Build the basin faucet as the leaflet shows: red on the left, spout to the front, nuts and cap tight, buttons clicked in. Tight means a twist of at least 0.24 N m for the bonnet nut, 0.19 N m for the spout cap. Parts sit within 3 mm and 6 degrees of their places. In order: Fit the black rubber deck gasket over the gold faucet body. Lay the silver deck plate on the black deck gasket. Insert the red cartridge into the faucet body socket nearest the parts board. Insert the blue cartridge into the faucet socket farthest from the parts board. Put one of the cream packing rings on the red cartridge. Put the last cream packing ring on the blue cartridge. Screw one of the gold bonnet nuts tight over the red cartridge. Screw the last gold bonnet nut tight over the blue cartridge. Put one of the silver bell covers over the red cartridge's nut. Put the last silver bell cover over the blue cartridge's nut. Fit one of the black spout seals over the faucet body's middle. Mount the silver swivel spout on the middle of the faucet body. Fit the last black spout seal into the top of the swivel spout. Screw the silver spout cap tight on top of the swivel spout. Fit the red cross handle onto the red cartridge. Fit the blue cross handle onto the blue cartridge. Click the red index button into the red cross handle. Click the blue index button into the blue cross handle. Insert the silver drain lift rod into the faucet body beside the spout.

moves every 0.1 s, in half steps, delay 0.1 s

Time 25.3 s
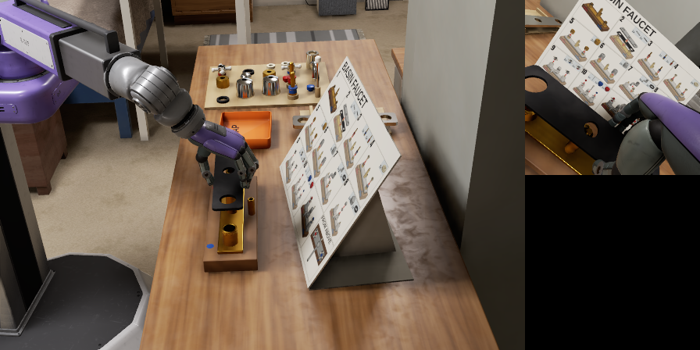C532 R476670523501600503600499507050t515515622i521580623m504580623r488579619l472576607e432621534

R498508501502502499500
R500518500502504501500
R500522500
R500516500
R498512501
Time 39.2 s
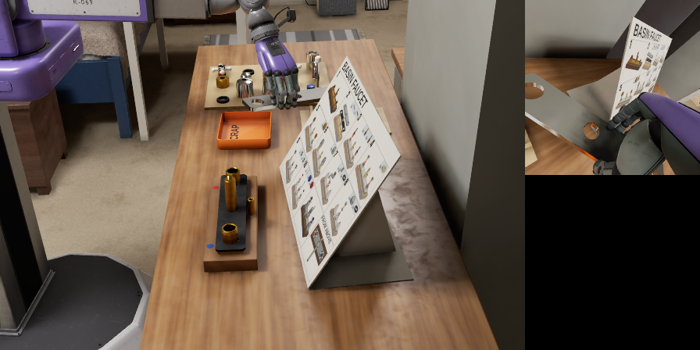C532 R503667602501600503548503412048t514516622i521578623m504579623r487579619l472575607e464616627

R428488414503460497500
R433488411501460498500
R443488408501460498500t502535488i500480497m500487497
R449490406501460498500
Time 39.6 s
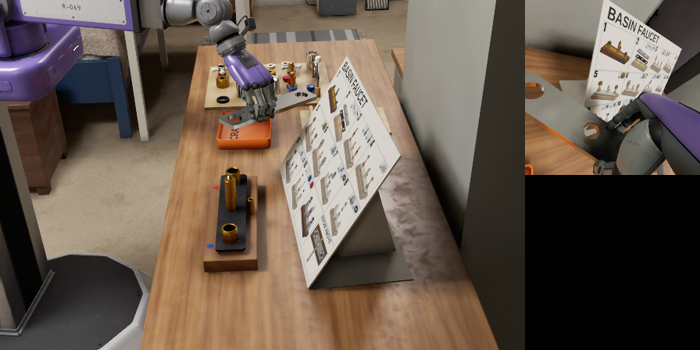C532 R489666585501600505570503429048t514516622i521578623m504579623r487579619l472575607e445614609

R456490404503460497500
R461490401503460497500
R471488398501460498500
R479488396501460496500
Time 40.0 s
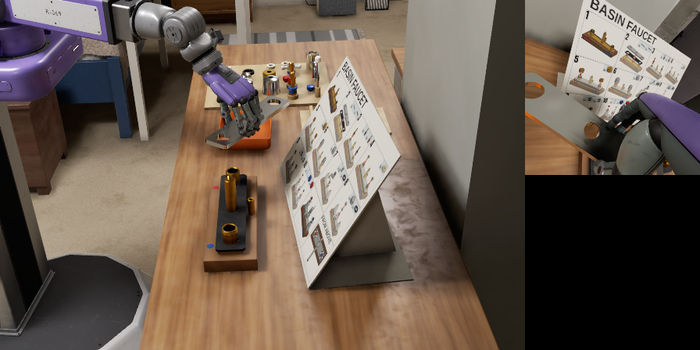C532 R481664565501600508587503452048t514516622i521578623m504579623r487579619l472575607e434613587

R485490394503460495500
R486490392503458495500
R488490393501460496500
R488490393501460496500
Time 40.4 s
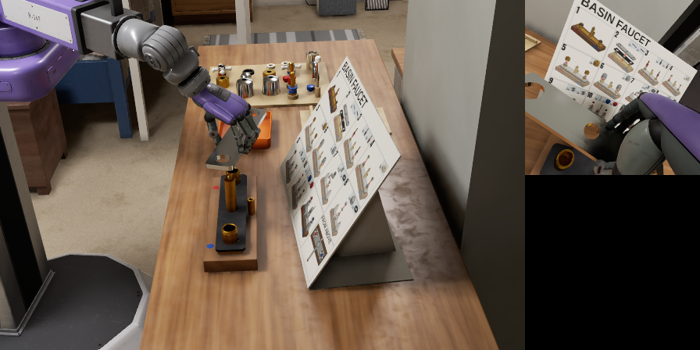C532 R478663544501600510598501479048t514516622i521578623m504579623r487579619l472575607e431613562

R488502399503462497500
R489514412503466497500
R494528441501478498500
R497532474499490498500
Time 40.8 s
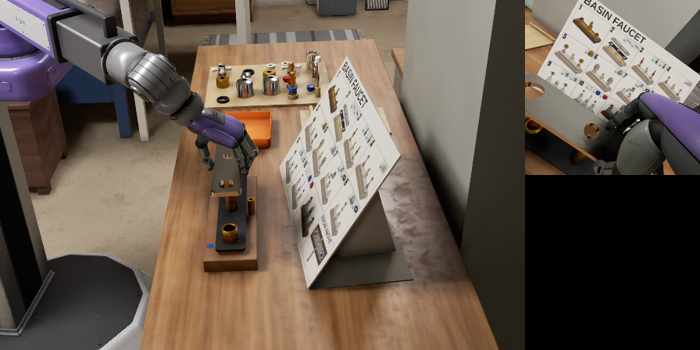C532 R476664524501599511600498504048t514516622i521578623m504579623r487579619l472575607e432614536

R496524495
Rt503535488
hold
hold
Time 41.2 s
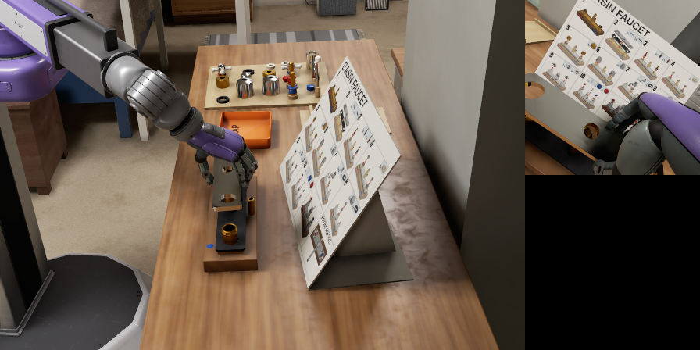C532 R476669523501599511600498506048t515516622i521578623m504579623r487579619l472575607e432619531

hold
hold
hold
R501496504
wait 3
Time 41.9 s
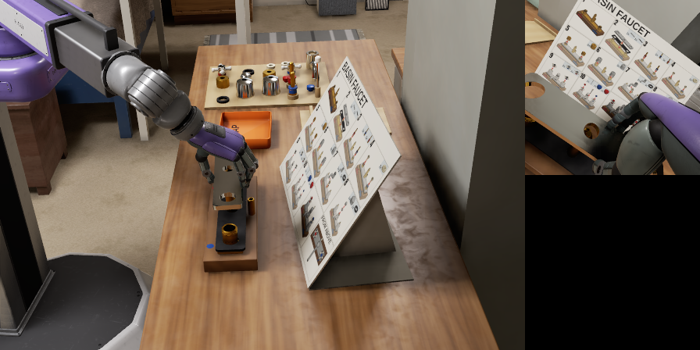C532 R477669523501599511600498506048t515516622i521578623m504579623r487579619l472575607e432619532

R498508501502502501500
R499518498505506503500
R499520498
R500516500
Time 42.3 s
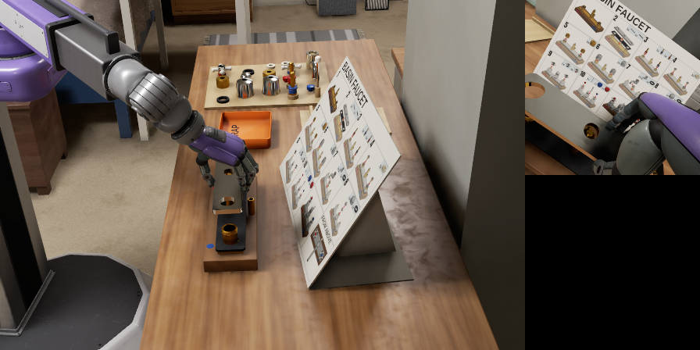C532 R477671523500599513600499503048t515516622i521578623m504579623r487579619l472575607e433620531

R499512502
R499510502
hold
hold
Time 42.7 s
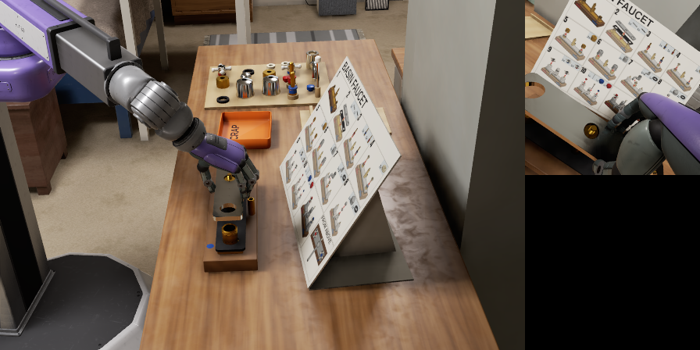C532 R477675523500599513600499503048t515516622i521578623m504579623r487579619l472575607e433623531

R498496501
hold
hold
R498512501
R498526501
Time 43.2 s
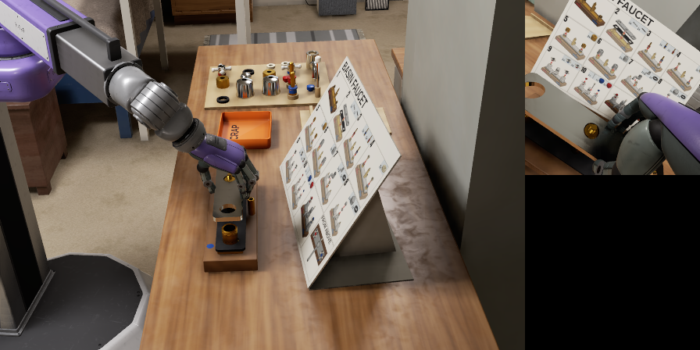C532 R477675523500599513600499503048t515516622i521578623m504579623r487579619l472575607e433623531

R500536500
R501534502
R499524502
R499516502
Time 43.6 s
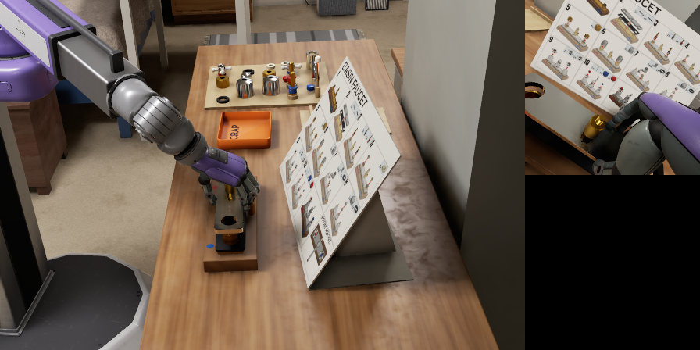C532 R477682523500599513600499503048t515516622i521578623m504579623r487579619l472575607e433629531

R498510501
R498508501
R498504501
hold
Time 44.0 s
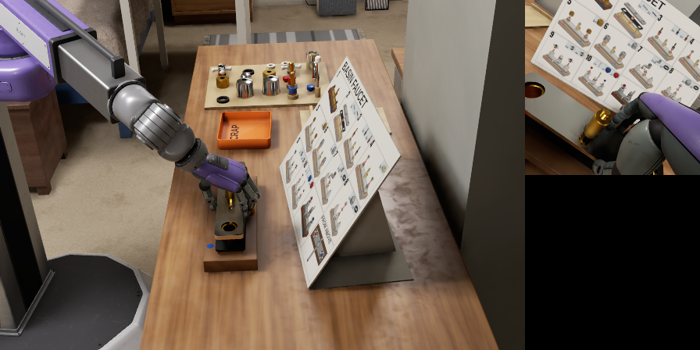C532 R477685523500599513600499503048t515516622i521578623m504579623r487579619l472575607e433632531

hold
hold
R499508502
R499520502
R499526502
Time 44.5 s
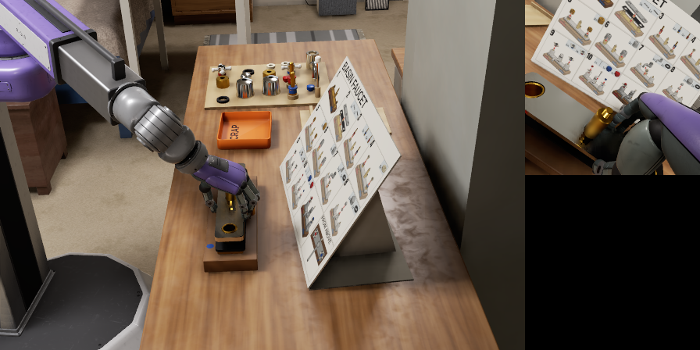C532 R477687523500599513600499503048t515516622i521578623m504579623r487579619l472575607e433633531

R498522501
hold
R498502501
hold
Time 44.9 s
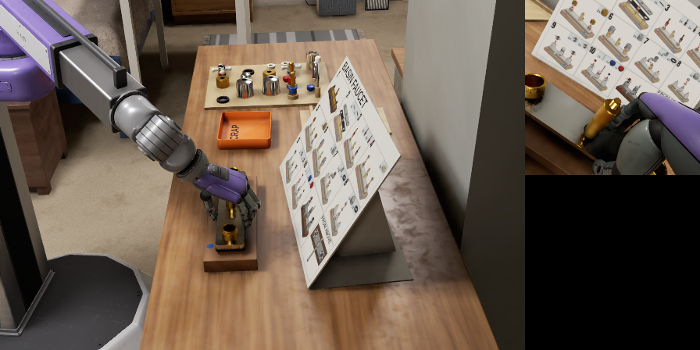C532 R477691523500599513600499503048t515516622i521578623m504579623r487579619l472575607e433637531

hold
R499500502500502500500t502526493i499485498m501490498r500497500
Rt500510499i500495500m500497500r500499500
Rt500499500i500501500m500501500r500501500
R500498500l500501500
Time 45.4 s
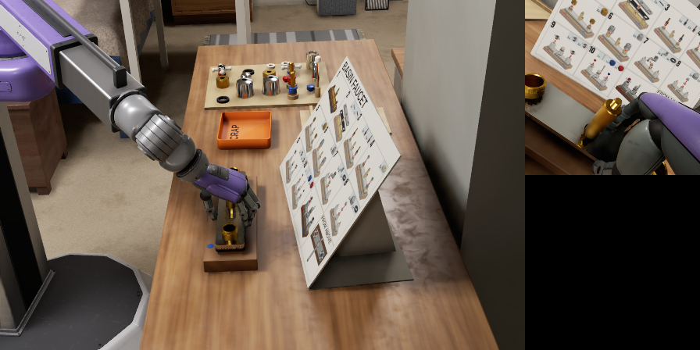C532 R477691523501599513600499502050t515515622i521579623m504579623r487579619l472575607e433637531

R500488500i500501500m500501500r500501500l500502500
R498478501t500500499m500501500r500501500l500502500
R498472501t500498499i500503500m500503500r500503500l500503500
R498476501t500493500i500506500m500506500r500506500l500507499
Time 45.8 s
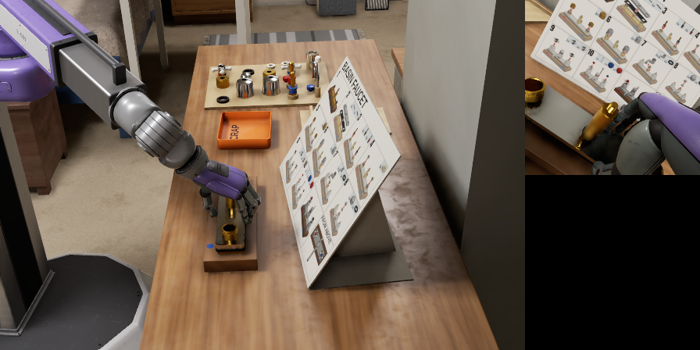C532 R477688523501599513600499502053t515513622i521581623m504581623r487581619l472577607e433635531

R500486500t500493500i500508499m500507500r500508500l501508498
Rt500496500r500505500l501508498
Rt500499500i500502500m500501500r500502500l500506498
Rt500501500i500499500l500503499
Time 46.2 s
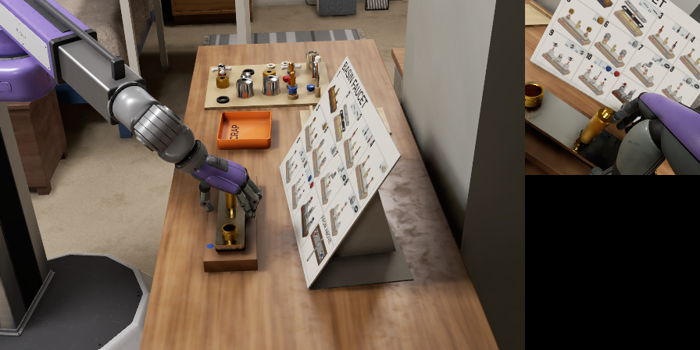C532 R477686523501599513600499502067t515507622i521589622m504588623r487588619l473586605e433633531

hold
hold
Rt500496501i501505500m501503500r500494500l500499500
Rt500490501i502511498m501509500r500477496l501485502
Rt500486500i502514497m502514500r502454478l505462495
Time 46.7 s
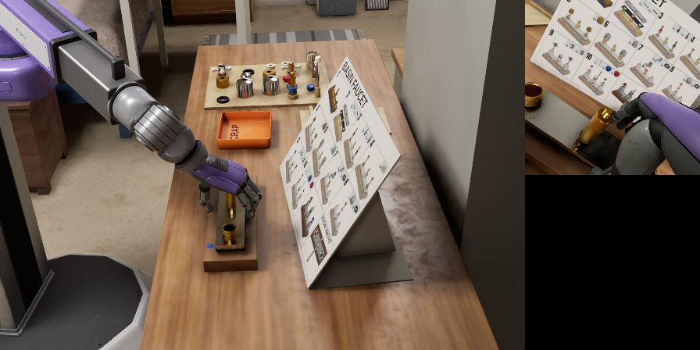C532 R477686523501599513600499502070t515505622i522591622m504589623r487584619l473587605e433633531

Rt500487499i502511497m502514500r503456469l507454480
Rr503470465l507463469
Rr501488479l504481474
Rt500499500r501496491l502494488
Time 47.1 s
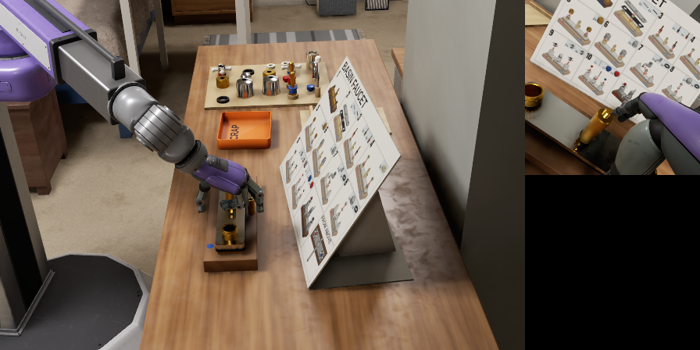C532 R477686523501599513600499502093t515491622i524603619m506604623r490534584l479536582e433633531

Rr501499497l502498495
R500484506t500505500i500497501m500497499l502499495
R502458514t500509500i500494502m500493500
R507440540498500501500t500511500i500491503m500491500
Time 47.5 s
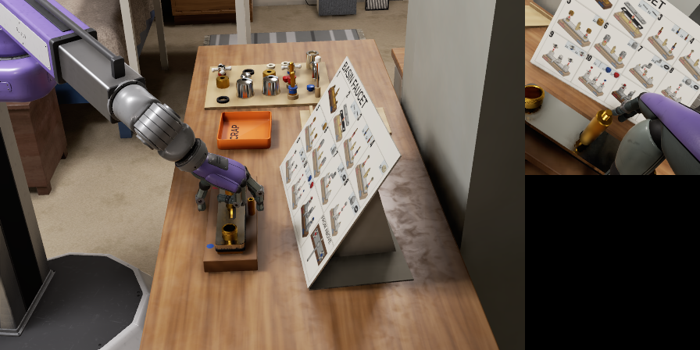C532 R477684524501599513600499502093t515493622i524602620m506603623r492532579l481532572e433632532

R514436571t500511500i500490502m500490500
R520450600498502501500t500511500i500490502m500489500
R521468612498502501500t500511500i500490501m500489500
R521482619498502501500t500509500i500490501m500489500
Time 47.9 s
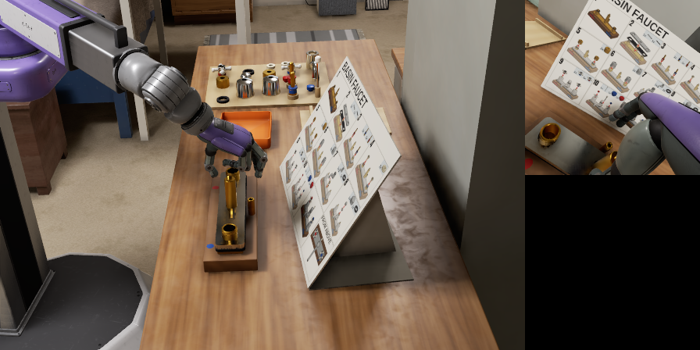C532 R480673539500599511600500501068t515507622i524589623m506590623r492532579l481532571e434622544

R523490618498502501500t500507500i500490500m500489500
R523496618498502501500t500505500i500489500m500489500
R524498620498502499500t500505500i500490500m500489500
R522498621t500506500i500490500m500489500
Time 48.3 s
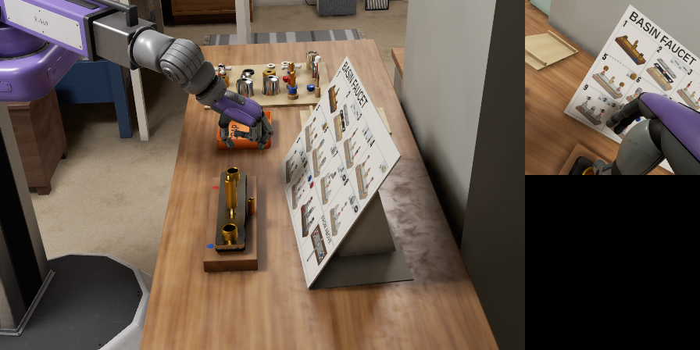C532 R485671562500600509600500500045t515516622i524576623m506575623r492532579l481532571e437620566

R522498621499502498500t500507500i500494500m500494500
R524496620500502500500t500507500i500495500m500496500
R523496618498502501500t500507500
R523496618498502501500t500504500
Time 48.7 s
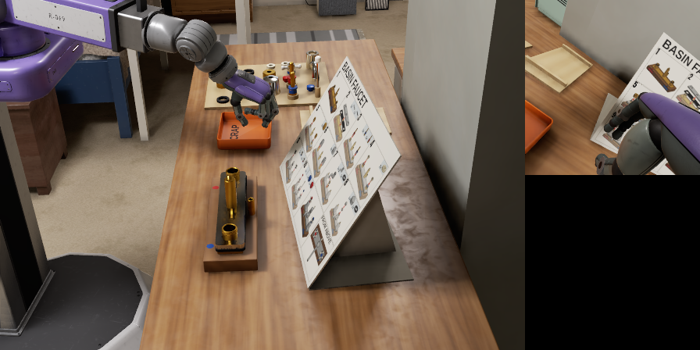C532 R490671587500600508600500498029t515524622i524567623m506567623r492532579l481532571e439620588

R523498618498502499500t500504500
R523498618t500504499i499497499m500498499r500500499l501500499
R523496616500502500500t500502500i500499500m500500499l501501500
R523496618500502500500
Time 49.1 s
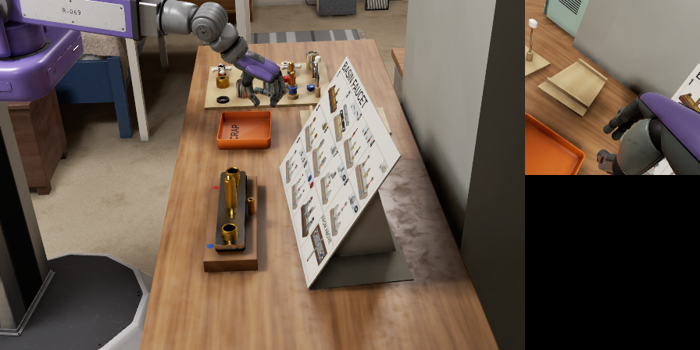C532 R494671611500600505600500497021t515529622i523565623m506565623r492532578l482532570e442619609

R523496618498502499500i500501500m500501500
R523498618498502499500
R521498619
R523498616500502500500
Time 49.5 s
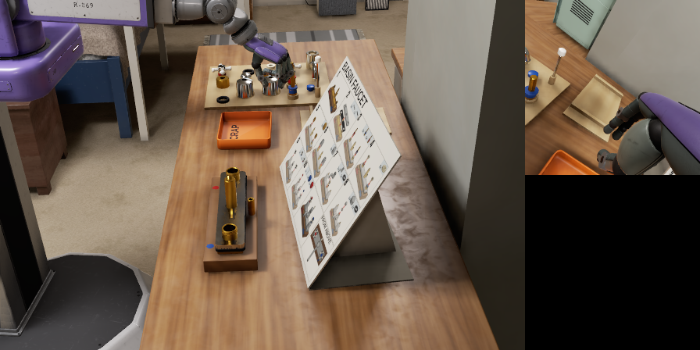C532 R499670635500600503600500495022t515529622i523565623m506566622r492532578l482533570e446619629

R523496618500502500500
R523496618498502501500
R521496619498502501500
R523496618498502499500
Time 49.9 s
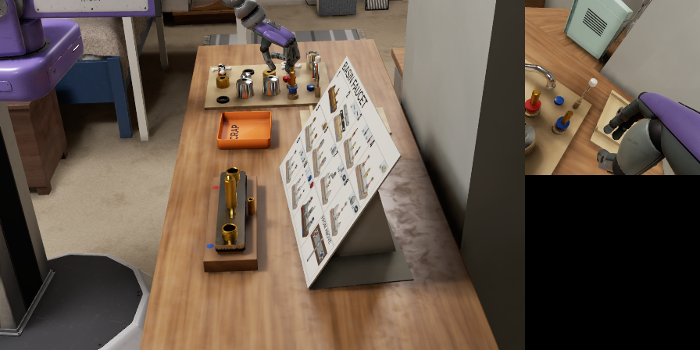C532 R504670659500600502600501493022t515529622i523566623m506566622r492532578l482533570e451618650

R523496618499502498500
R521504610500502500500
R519514603500502500500
R516526577
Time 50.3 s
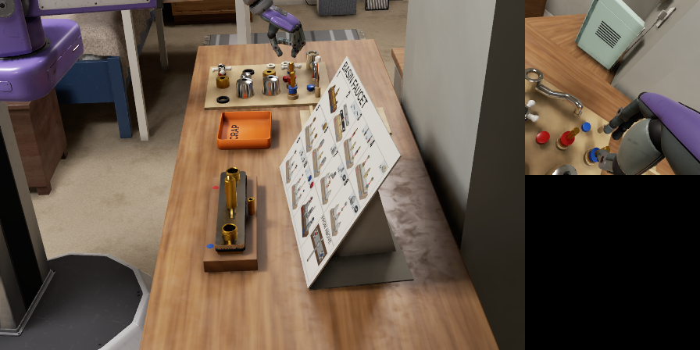C532 R509671682500600500600500491022t515529622i523566623m506566622r492532578l482533570e456619670

R508536541
R502532514500500500500
hold
hold
